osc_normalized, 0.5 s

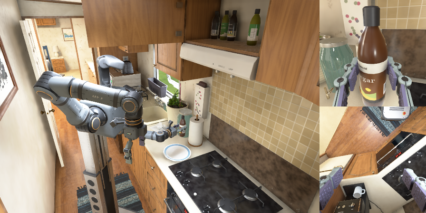R 402 -339 534, 0 0 -100, 0 100 0, 106. L 425 406 248, 51 86 0, 86 -51 0, 48. Camera 708 -897 1037, -31 85 -42, 94 34 -1

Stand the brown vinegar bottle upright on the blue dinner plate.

[-0.001, 0.002, 0.000, 0.000, 0.000, 0.000, -1.00, -0.117, -0.141, -0.526, -0.005, 0.011, -0.555, 0.26]
